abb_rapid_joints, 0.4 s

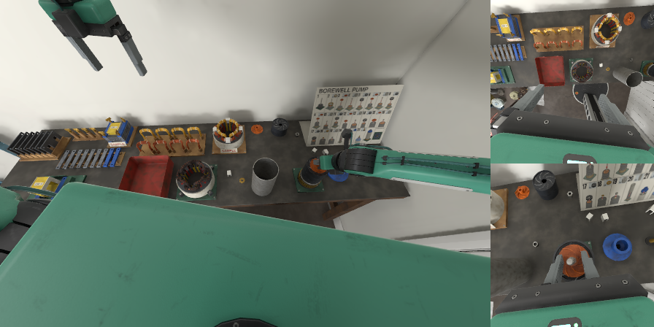R joints 86 58 -118 127 36 -54 -106, 512 -233 175, 49 14 -86, 27 -96 0, 36. L joints -16 121 30 114 122 -88 36, 460 385 525, 0 0 -100, 0 -100 0, 110. Torso joints 755. Base. Camera 121 12 749, 49 9 -86, 18 -98 0
T_ROB_R: MoveAbsJ [86.3,58.1,-118.5,126.8,35.7,-53.6,-105.6], vmax, fine, tool0;
T_ROB_R: g_MoveTo 35.8;
T_ROB_L: MoveAbsJ [-15.7,121.2,30.1,113.7,122.0,-87.8,35.7], vmax, fine, tool0;
T_ROB_L: g_MoveTo 110.0;
Set_torso [754.8];
Set_base [0.0,0.0,0.0];

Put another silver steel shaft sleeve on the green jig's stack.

T_ROB_R: MoveAbsJ [95.9,61.3,-115.9,131.2,46.8,-61.9,-103.5], vmax, fine, tool0;
T_ROB_L: MoveAbsJ [-15.7,121.3,30.2,113.6,122.1,-87.9,35.7], vmax, fine, tool0;
Set_torso [753.8];
Set_base [0.0,-0.2,0.0];
